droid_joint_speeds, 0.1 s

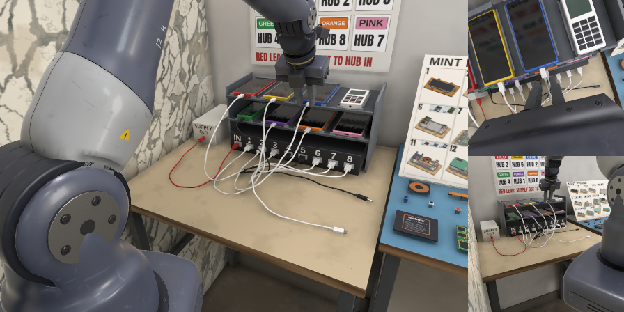R joints 31 44 71 2 40 -6, 593 -310 200, 37 -19 -91, -45 -89 0, 20. Torso joints 520. Base. Camera -161 -204 471, 87 10 -49, 7 -100 -7

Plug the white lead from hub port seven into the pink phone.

[-0.07, -0.35, 0.56, -0.46, -0.21, 0.98, 0.82, 0.000, 0.000, 0.000, 0.00]
